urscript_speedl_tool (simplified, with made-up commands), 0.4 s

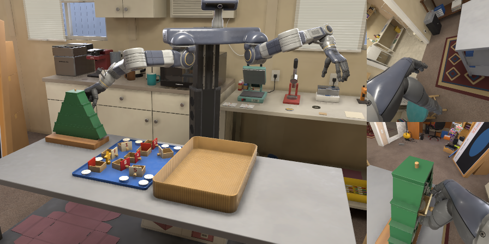R -494 454 1606, -17 87 -46, -94 1 35, 31, tips 15 15 124, 15 77 125, 6 45 63, -10 43 56, -22 42 51. L 735 293 1588, 0 100 0, -32 0 95, 96, tips 15 12 123, 21 -106 124, 4 -106 125, -13 -107 122, -28 -104 102. Base. Camera 629, 0 32 95, 100 0 0

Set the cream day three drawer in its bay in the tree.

right: speedl(in_tool([0.000, 0.000, 0.000, 0.00, 0.00, 0.00]), a=5)
right: rq_move(160)
right: set_thumb([-0.006, -0.076, 0.016])
right: set_index([-0.008, 0.076, 0.018])
right: set_middle([0.000, 0.000, 0.000])
right: set_ring([0.000, 0.000, 0.000])
right: set_little([0.000, 0.000, 0.000])
left: speedl(in_tool([0.000, 0.000, 0.000, 0.00, 0.00, 0.00]), a=5)
left: rq_move(0)
left: set_thumb([0.000, 0.000, 0.000])
left: set_index([0.000, 0.000, 0.000])
left: set_middle([0.000, 0.000, 0.000])
left: set_ring([0.000, 0.000, 0.000])
left: set_little([0.000, 0.000, 0.000])
set_base([0.000, 0.000, 0.000])
